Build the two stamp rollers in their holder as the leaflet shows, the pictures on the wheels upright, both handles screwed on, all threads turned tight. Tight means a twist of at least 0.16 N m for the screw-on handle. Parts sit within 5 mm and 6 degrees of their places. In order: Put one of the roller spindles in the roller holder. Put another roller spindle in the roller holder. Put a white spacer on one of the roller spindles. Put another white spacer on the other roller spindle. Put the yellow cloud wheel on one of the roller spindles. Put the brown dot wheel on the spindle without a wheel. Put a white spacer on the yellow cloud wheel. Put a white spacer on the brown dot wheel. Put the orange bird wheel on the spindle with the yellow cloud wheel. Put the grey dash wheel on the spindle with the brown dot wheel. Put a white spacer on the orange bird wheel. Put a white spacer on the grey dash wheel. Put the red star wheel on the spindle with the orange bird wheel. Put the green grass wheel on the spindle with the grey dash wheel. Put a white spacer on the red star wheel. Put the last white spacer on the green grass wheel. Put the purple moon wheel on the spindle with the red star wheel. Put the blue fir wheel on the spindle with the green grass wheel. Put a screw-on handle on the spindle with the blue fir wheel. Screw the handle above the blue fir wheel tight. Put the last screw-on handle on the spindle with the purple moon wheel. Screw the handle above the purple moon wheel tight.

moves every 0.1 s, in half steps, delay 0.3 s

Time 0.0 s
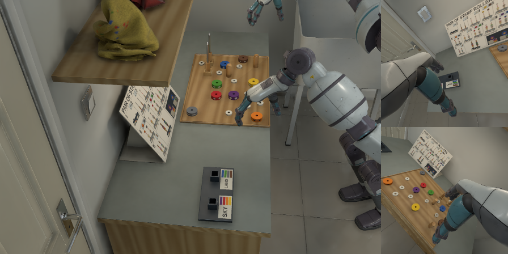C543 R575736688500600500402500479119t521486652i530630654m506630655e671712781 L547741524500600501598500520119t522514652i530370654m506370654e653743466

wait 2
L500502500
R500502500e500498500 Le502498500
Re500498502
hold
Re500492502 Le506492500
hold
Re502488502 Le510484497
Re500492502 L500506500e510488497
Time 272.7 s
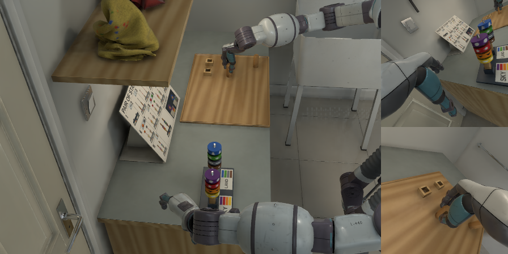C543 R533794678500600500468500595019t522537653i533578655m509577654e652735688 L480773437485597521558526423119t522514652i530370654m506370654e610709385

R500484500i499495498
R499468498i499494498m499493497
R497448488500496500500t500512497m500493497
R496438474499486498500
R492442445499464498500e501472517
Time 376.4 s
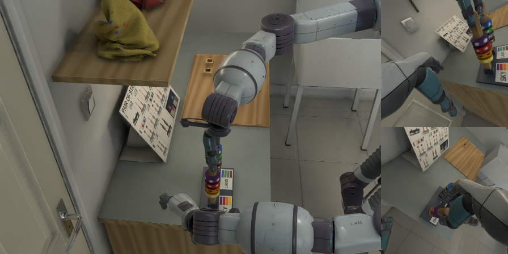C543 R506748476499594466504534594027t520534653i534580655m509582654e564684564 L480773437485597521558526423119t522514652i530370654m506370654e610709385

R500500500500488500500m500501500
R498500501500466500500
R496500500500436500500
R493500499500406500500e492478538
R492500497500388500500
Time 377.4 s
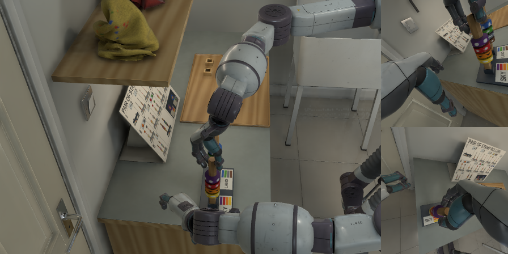C543 R505748475527594480426534558037t521529653i534587655m509587654e563680572 L480773437485597521558526423119t522514652i530370654m506370654e610709385

R499498492497392499500e497506525
R501500493497396499500e500514515
R501498493498400501500
R504498494497400499500
R507502495497400499500e501522493
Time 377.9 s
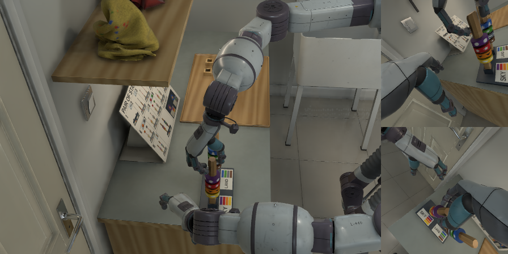C543 R505748475533594512411535471037t521529653i534587655m509587654e562680580 L480773437485597521558526423119t522514652i530370654m506370654e610709385

R505500496497402499500e502518484
R505498496499402498500
R507500497499400498500
R508502499499398498500e505512461
R507500501500396500500e506504456
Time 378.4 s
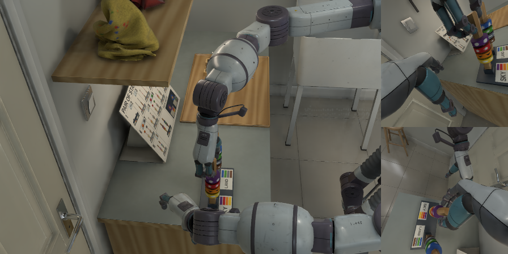C543 R505748474512594532466534412037t521529653i534587655m509587654e562684579 L480773437485597521558526423119t522514652i530370654m506370654e610709385

R507498501502394499500
R508498503502394499500
R509500505502392499500e508494447
R505500507502388499500e510486450
R503498507504386500500e509482453
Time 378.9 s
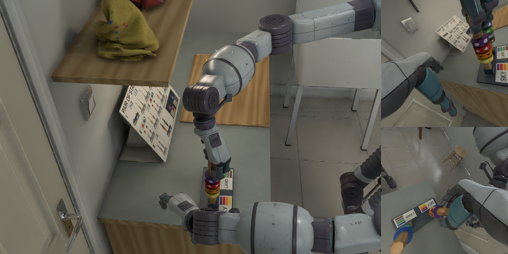C543 R506748474482594528549534420037t521529653i534587655m509587654e564687569 L480773437485597521558526423119t522514652i530370654m506370654e610709385

R503500507504384500500e509486459
R500500511504382500500e506484472
R498496510503380501500e503480481
R498500510504390500500e501480493
R499500507504414500500e499484498
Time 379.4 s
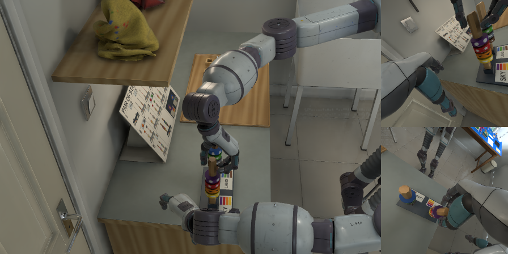C543 R506749475466594500594534497037t521529653i534587655m509587654e565686559 L480773437485597521558526423119t522514652i530370654m506370654e610709385

R498500505503444501500
R496498502502472499500
R498498501502492499500
hold
hold
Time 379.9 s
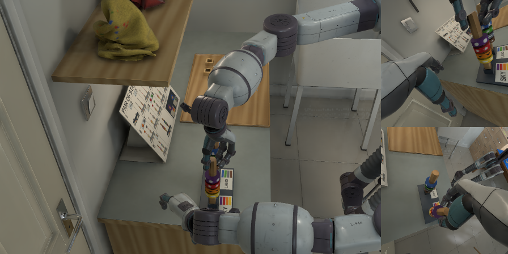C543 R506748475474594476570535563037t521529653i534587655m509587654e565682558 L480773437485597521558526423119t522514652i530370654m506370654e610709385

R501500502t500503500i500497500m500497500
Rt500505500i500495500m500495500
Ri500495500
Rt500504500i500495500m500495500
Rt500504500i500495500m500495500
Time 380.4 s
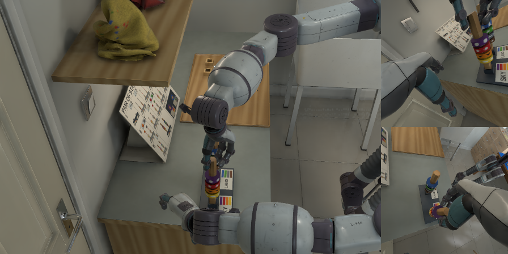C543 R506748475475594477569534564035t521530653i534585655m509586654e566682557 L480773437485597521558526423119t522514652i530370654m506370654e610709385

Ri500495500
Rt500499500i500499500m500495500
Rt501504499i499498499m500499499
Rt501510497i499496498m500497498
Rt501514497i499494499m500496498
Ri499494499
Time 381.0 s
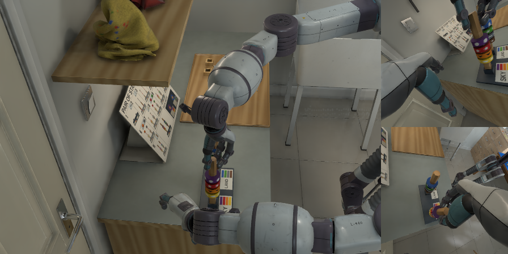C543 R506748475475594477569534564025t521533654i534579655m509578655e566682558 L480773437485597521558526423119t522514652i530370654m506370654e610709385

R500500500m500494498
Ri499494498
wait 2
Rt501512497
R499502498499510503500i499494498
R501502497499532503500t501513497m499493497
R501502497498562501500
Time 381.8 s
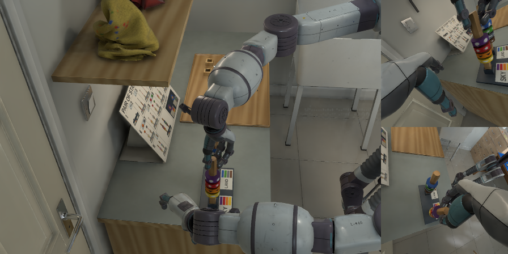C543 R506748476475594477569533564023t521536653i534578655m509579654e566682557 L480773437485597521558526423119t522514652i530370654m506370654e610709385

R501502493498592501500e503512497
R501502491498612501500
R500500489500620500500
R499502492498620501500e494514528
R497502493498618501500e487498542
